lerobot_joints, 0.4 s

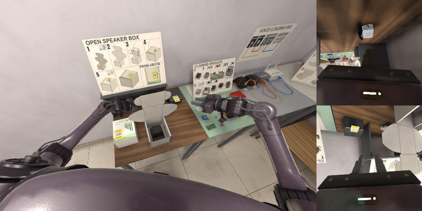R joints 16 38 -9 107 -63 -15 49, 557 -135 276, 53 66 -54, -78 62 0, 30. L joints 14 40 -22 82 -38 -9 20, 604 223 100, 63 -48 -62, 71 67 20, 0. Torso joints 861. Base. Head 10 52. Camera 130 13 745, 60 10 -79, 17 -99 0
{"right_j1.pos": 16.0, "right_j2.pos": 38.1, "right_j3.pos": -8.8, "right_j4.pos": 107.0, "right_j5.pos": -62.7, "right_j6.pos": -14.5, "right_j7.pos": 48.8, "right_grip.pos": 27, "left_j1.pos": 14.0, "left_j2.pos": 39.7, "left_j3.pos": -22.5, "left_j4.pos": 81.8, "left_j5.pos": -37.8, "left_j6.pos": -9.2, "left_j7.pos": 19.8, "left_grip.pos": 0, "t1.pos": 861.2, "forward.pos": 0.0, "left.pos": 0.0, "turn_left.pos": 0.0, "pan.pos": 9.5, "tilt.pos": 52.0}

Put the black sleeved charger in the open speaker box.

{"right_j1.pos": 16.0, "right_j2.pos": 38.1, "right_j3.pos": -8.8, "right_j4.pos": 107.0, "right_j5.pos": -62.7, "right_j6.pos": -14.5, "right_j7.pos": 48.8, "right_grip.pos": 27, "left_j1.pos": 17.0, "left_j2.pos": 36.7, "left_j3.pos": -23.7, "left_j4.pos": 75.2, "left_j5.pos": -39.2, "left_j6.pos": -6.9, "left_j7.pos": 19.7, "left_grip.pos": 52, "t1.pos": 861.2, "forward.pos": 0.0, "left.pos": 0.0, "turn_left.pos": 0.0, "pan.pos": 9.5, "tilt.pos": 52.0}
